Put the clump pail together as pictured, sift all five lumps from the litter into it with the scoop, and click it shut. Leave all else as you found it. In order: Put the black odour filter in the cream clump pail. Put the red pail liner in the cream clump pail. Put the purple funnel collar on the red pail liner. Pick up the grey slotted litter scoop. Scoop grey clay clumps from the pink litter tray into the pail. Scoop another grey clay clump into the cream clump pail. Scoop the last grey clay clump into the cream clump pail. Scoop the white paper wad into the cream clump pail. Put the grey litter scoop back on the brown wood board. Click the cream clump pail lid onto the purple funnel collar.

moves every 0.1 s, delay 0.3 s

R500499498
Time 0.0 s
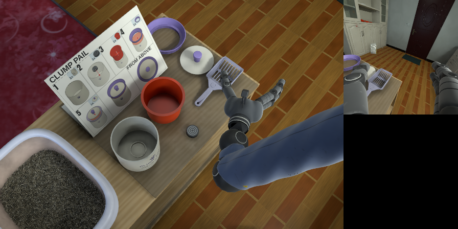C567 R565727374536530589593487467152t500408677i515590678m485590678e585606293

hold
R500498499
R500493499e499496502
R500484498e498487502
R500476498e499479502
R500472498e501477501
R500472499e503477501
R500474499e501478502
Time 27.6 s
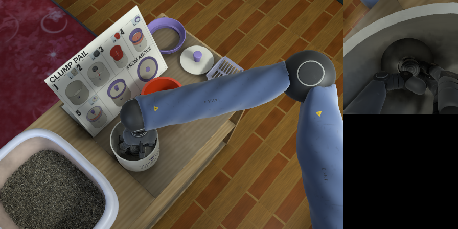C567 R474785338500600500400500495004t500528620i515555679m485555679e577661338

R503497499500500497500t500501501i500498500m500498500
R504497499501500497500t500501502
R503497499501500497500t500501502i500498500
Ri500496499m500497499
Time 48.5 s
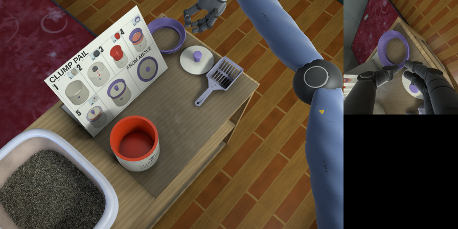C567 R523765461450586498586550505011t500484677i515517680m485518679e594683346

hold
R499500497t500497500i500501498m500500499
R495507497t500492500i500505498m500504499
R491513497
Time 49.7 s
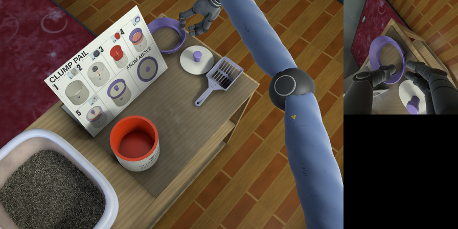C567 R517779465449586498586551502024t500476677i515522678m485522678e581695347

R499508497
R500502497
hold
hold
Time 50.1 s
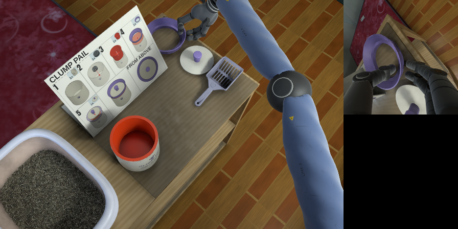C567 R517785465449586498586551502024t500476677i515522678m485522678e581699348

hold
hold
hold
R501497495
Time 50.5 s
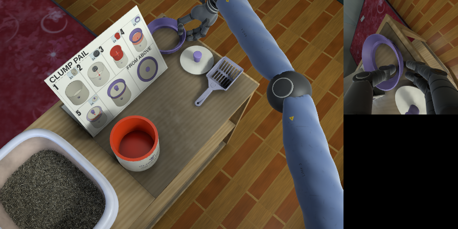C567 R517785465449586499586551502024t500476677i515522678m485522678e581699348

hold
hold
hold
R500499497
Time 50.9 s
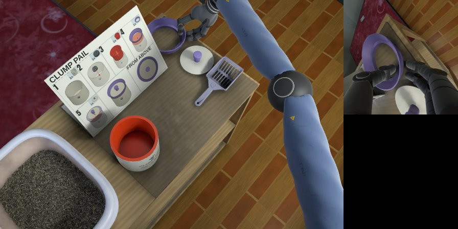C567 R517785465449586499586551502024t500476677i515522678m485522678e582699348

Rt500505500i500495500m500495500
hold
Rt500505500
Rt500505500i500495500m500495500
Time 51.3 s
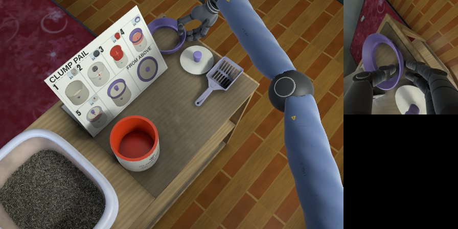C567 R517785465449586499586551502024t500476677i515522678m485522678e582698348

Rt500505500i500495500m500495500
Rt500505500i500495500m500495500
Rt500505500i500495500m500495500
Rt500505500i500495500m500495500
Rt500502500i500495500m500495500
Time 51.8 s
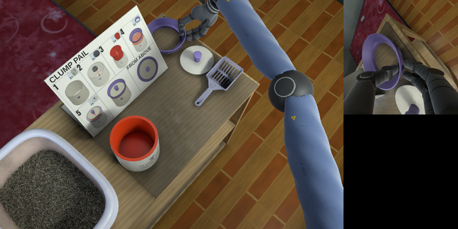C567 R517785465449586499586551502008t500484677i515515678m485515678e582698348

Rt500499500i500495500m500495500
Rt500505497i500497498m500497498
Rt500512494i500494496m500493496
Rt500518492i500491495m500490495
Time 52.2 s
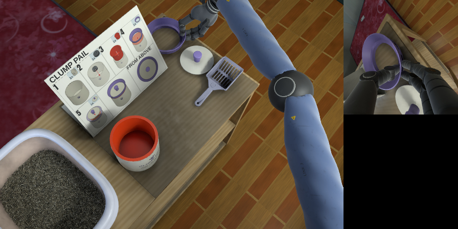C567 R517785465449586499586551502000t500488677i515510678m485510678e582698348

Ri500490495m500490495
Ri500489495m500489495
Rt500515493m500488495
R502492497t500516492i500488494m500488494
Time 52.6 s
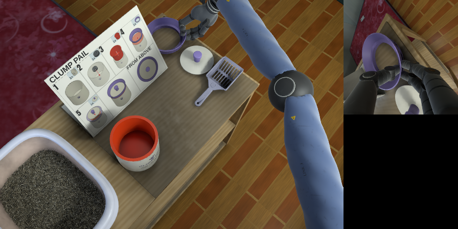C567 R517785465449586499586551502000t500490676i515509677m485509677e582698348

R506478499m500487494e489502499
R509466500t500517492i500487494e488497498
R510462500t500518491i500486494m500486494
R511463498t500519490m500485493
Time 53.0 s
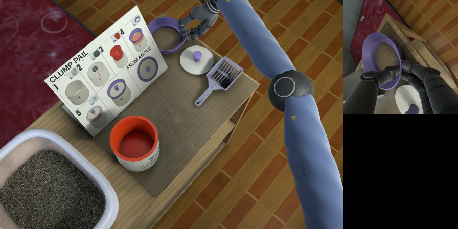C567 R517785465449586499586551502000t500490676i515509677m485509677e582698348

R514466494t500520490i500485493
R519471487500502500500e520484500
R525477478500503501500
R528481471499504500500
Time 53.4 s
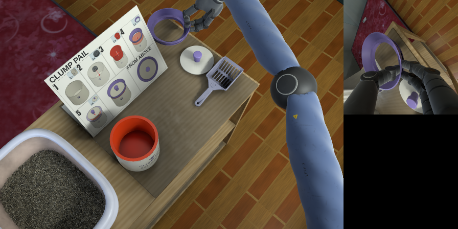C567 R521771466449586499586551502000t500491676i515509677m485508677e582691347

R531484468499504500500
R529485467499503500500
R530485465499503500500
R531483462499504500500
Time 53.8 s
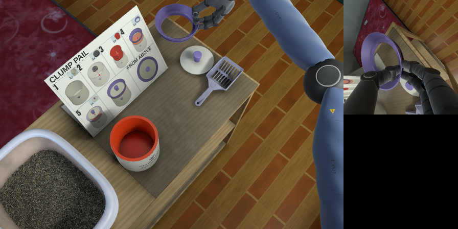C567 R530761459449586501586551499000t500491675i515509677m485508677e605681345

R530482460499504500500
R525481459499504500500
R513481458498504500500
R503482458498505500500
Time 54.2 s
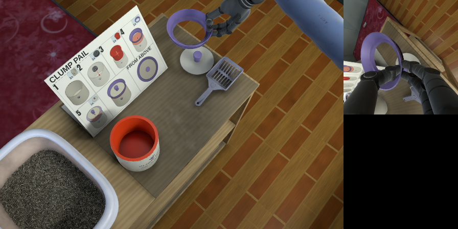C567 R544754443450586505586551493000t500491675i515509677m485508677e643679337

R492481456499505500500
R484481455499505500500e518499491
R477481454499504500500
R473482453499504500500
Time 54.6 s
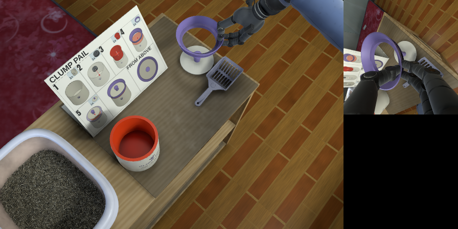C567 R549747429450586508585551488000t500491675i515509677m485508677e657681332

R473485453499505500500
R473487454498505500500
R472490453499505500500
R471492452499505500500e498495500
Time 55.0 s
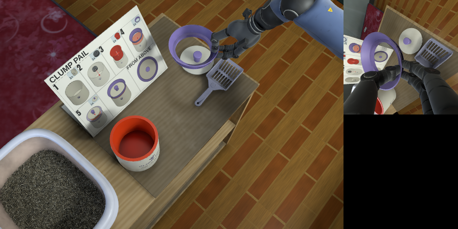C567 R540740410451586512584550482000t500491675i515509677m485508677e664680328

R472495451499505500500e495494501
R471496451499505500500e493493502
R471499452499505500500
R471499452499505500500
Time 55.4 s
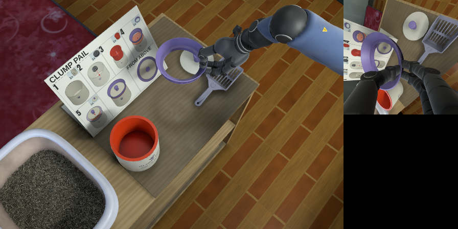C567 R528737391453587515583550474000t500491675i515509677m485508677e664679328

R472500453499505500500
R473501453499505500500e482489505
R474502455500505500500e480487505
R474502456500504500500e478488506
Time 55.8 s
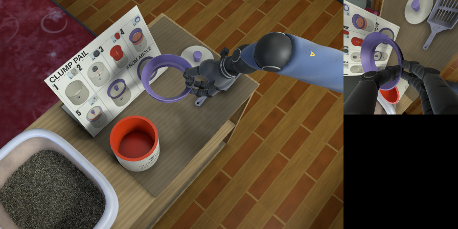C567 R516736372455587519581549467000t500491675i515509677m485508677e659675329

R475505458499504500500e475491507
R476506459499504500500e474490506
R476507459499504500500e471487505
R476506460500504500500
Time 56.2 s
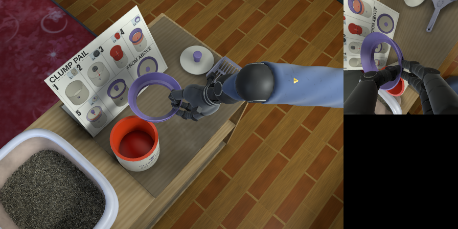C567 R505738354456587522578549461000t500491675i515509677m485508677e650669332

R476507460500504500500
R477507460500504500500
R482506468499503500500
R491502484
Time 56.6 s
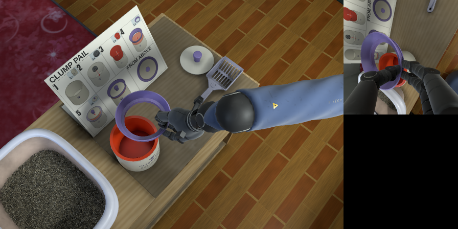C567 R494741338458588524576548456000t500491675i515509677m485508677e636663335

hold
R501498499
hold
hold
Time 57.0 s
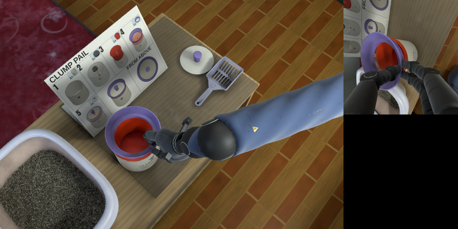C567 R487744326460588526574548452000t500491675i515509677m485508677e624659336

hold
R499498499
R499499500t500519490i500484493m500484492
R499499499501501500500
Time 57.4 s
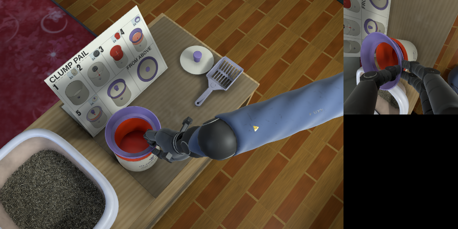C567 R487744326459588526574548452000t500491675i515509677m485508677e624659336

hold
hold
R500508499e503505502
R499518499e501509504
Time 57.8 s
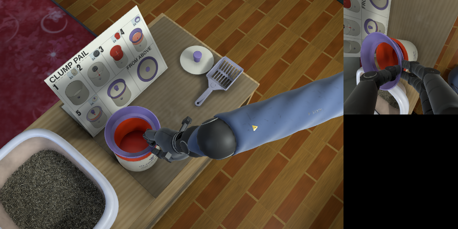C567 R487744326460588526574548452000t500491675i515509677m485508677e623659336

R499521499
R499518499
R500510499
hold
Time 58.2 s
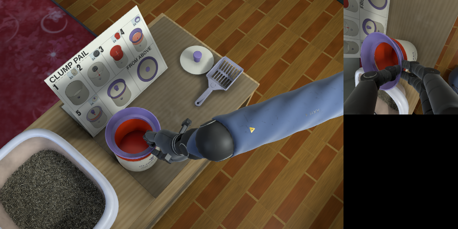C567 R487748326460588527573548452000t500491675i515509677m485508677e622660337

hold
hold
hold
hold
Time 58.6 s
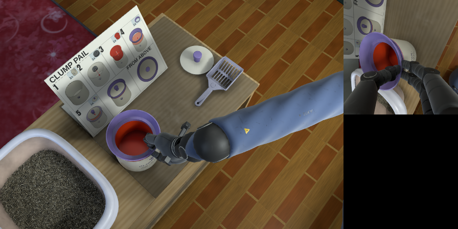C567 R487753326460588527573548452000t500491675i515508677m485508677e622662338

hold
R500499499
hold
hold
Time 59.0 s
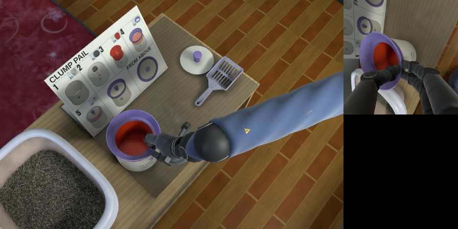C567 R487753326460588527573548452000t500491675i515508677m485508677e622662338

hold
Rt500510496i500492497m500492497
Rt500499500i500499500m500499500
Rt500498500i500501500m500501500
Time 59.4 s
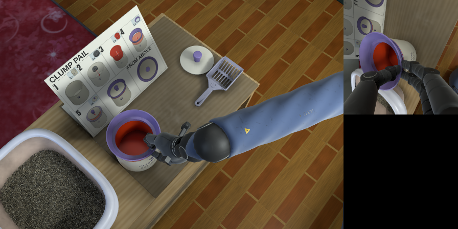C567 R487753326460588527573548452000t500491675i515508677m485508677e622662338

Rt500498500i500503500m500503500
Rt500497500i500504500m500504500
Rt500492500i500509500m500509500
Rt500485500i500513501m500513501
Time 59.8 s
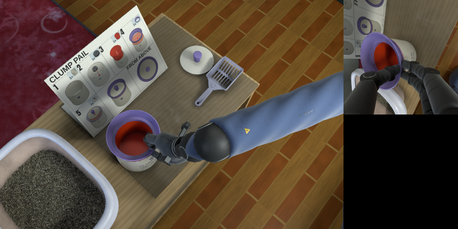C567 R487753326460588527573548452000t500488676i515509677m485510678e622662338

Rt500488500
Ri500508500m500508500
Ri500504500
Rm500502500
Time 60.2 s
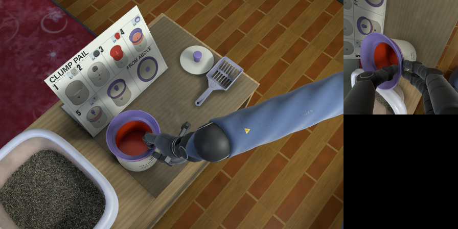C567 R487753326460588527573548452013t500481676i515517677m485517678e622663338

hold
R503492497
R508481493
R513475491500501500500
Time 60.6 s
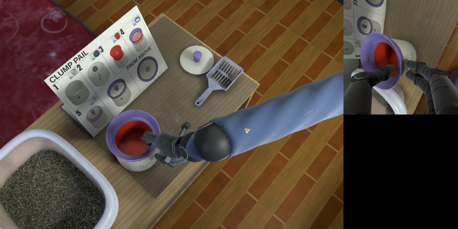C567 R487753326460588527573548452028t500474676i515525678m485525678e622663338

R516478492499504501500e518493493
R516487498499508503500
R516496507499513505500
R515503513499517507500
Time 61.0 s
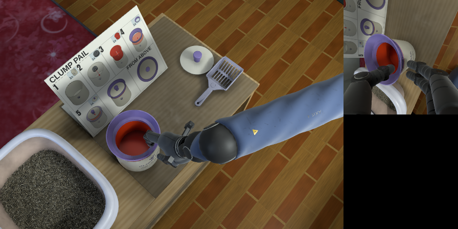C567 R490746324460587527573549451029t500474676i515525678m485525678e627659336

R514504515499518508500
R513504515499518508500
R513504515499518508500e514509499
R513504516499518508500e513508499
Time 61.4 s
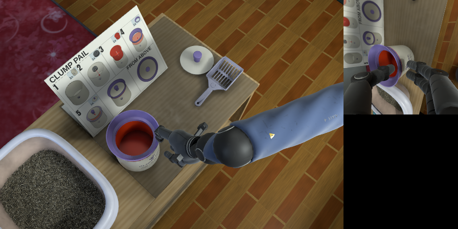C567 R496745327458585533560553440029t500474676i515525678m485525678e632661335

R512503516500517508500e512509500
R512504516500517508500e510503498
R513505516499518508500e509495495
R513503516499518508500e507495496
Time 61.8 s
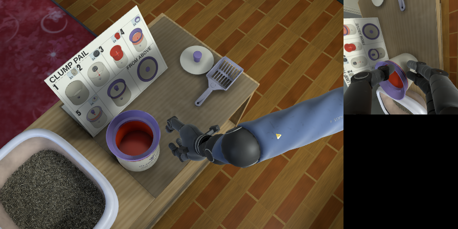C567 R503747335458580543532558425029t500474676i515525678m485525678e638665335

R512503516500518508500e504501500
R512504516500518508500e502503501
R512504516500518508500e501496499
R512503516500518508500e499489497
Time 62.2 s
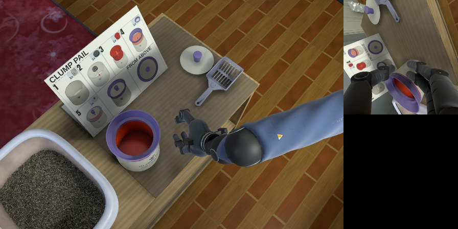C567 R508749343461576553505559419029t500474676i515525678m485525678e640663333

R512503516499518508500e497493498
R512504516499518508500e497499501
R512504516500518508500e495501503
R512504516500518508500e492495501
